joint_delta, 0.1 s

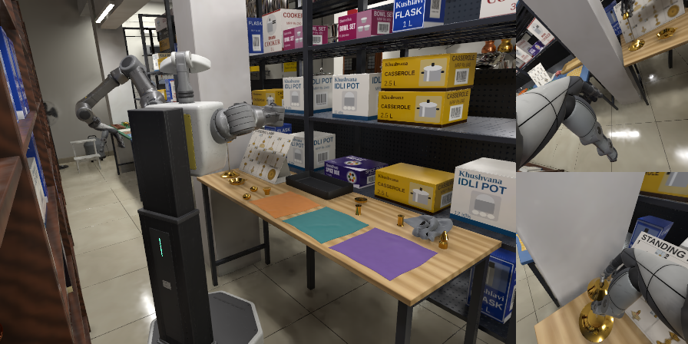R joints 87 10 -66 64 -121 55 -103, 644 292 227, -9 47 -88, 99 16 -2, 30, tips 14 20 134, 17 83 136, 7 48 68, -11 47 60. L joints 136 75 94 102 -105 -84 -148, 100 652 269, 0 0 -100, -100 0 0, 104, tips 9 10 133, 25 -112 135, 7 -113 135, -11 -113 131. Torso joints 733. Base. Camera -915 -985 597, 79 54 -28, 55 -83 -6

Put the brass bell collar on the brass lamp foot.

R490497492499489490507485t499520496i502480497m500500500r500500500 B500500500
